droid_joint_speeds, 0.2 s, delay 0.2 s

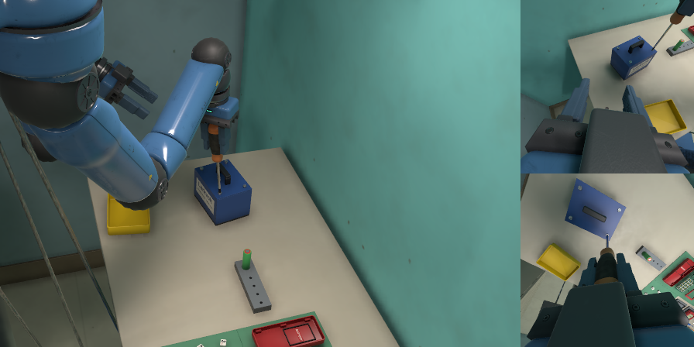R joints -50 27 88 -4 -111 2, 421 169 240, 9 0 -100, 72 -69 7, 30. L joints 76 -12 113 58 -107 -95, 313 403 209, 74 -38 -56, -51 -86 -10, 55. Torso joints 808. Base. Camera 67 -898 1076, 31 71 -63, 94 -34 9

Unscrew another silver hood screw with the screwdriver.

[-0.01, 0.02, -0.03, -0.03, -0.01, -2.24, 1.00, 0.00, 0.00, 0.00, 0.00, 0.00, 0.00, 0.42, 0.000, 0.000, 0.000, 0.00]
